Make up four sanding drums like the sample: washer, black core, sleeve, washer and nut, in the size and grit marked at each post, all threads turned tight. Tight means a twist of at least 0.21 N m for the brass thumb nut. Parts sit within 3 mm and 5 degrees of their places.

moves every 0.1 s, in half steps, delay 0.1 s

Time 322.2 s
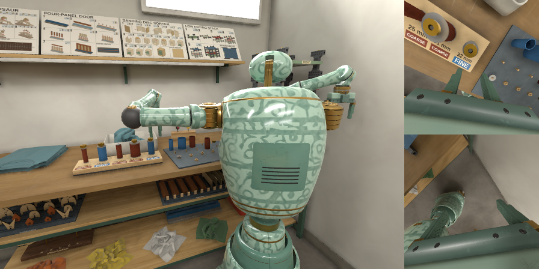C515 R678548508501600501600500492110e614521529 L443577524499600500579501561043e432536454

L616552515
L590546511
L561532505
L535520503
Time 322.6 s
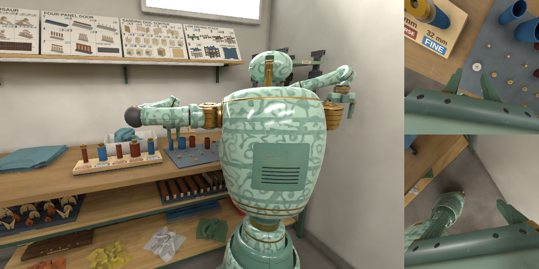C515 R678549508501600501600500492110e614521529 L464586527499600500579501562043e431536463

L517510501
L506504500
hold
hold
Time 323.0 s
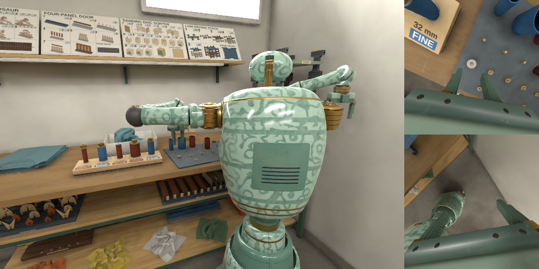C515 R678548508500600501600500492110e615521529 L467588527500600500579500562043e431536464

hold
hold
L503520497
L504544494
L503568497
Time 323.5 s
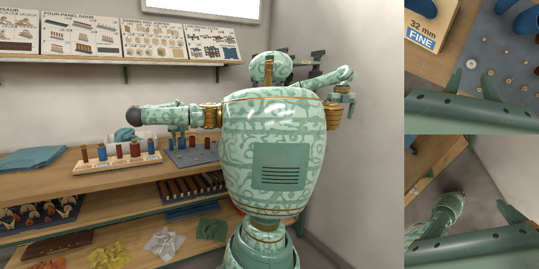C515 R678548508500600501600500492110e615521529 L468593527500600500579500562043e431536464

L501578497
L499568498502500499500
L500548500
L500526500
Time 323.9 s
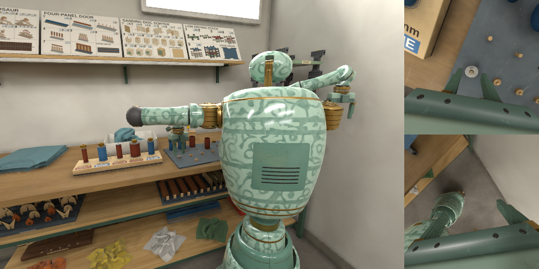C515 R678548508500600501600500492110e615521529 L468607527500600500579500562043e431537465

L500514500500500500474
hold
hold
hold
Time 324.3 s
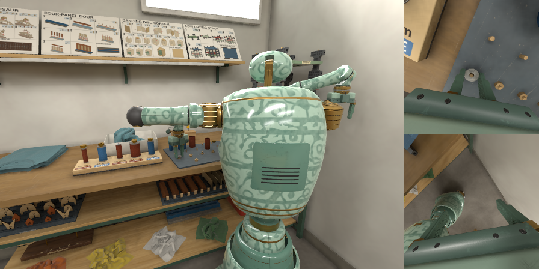C515 R678548508500600501600500492110e615521529 L468609527500600500579500562030e431537466

L501496497
L501480497e498504492
L500456500e499502490
L500420500e498498488
L497392499e499496490
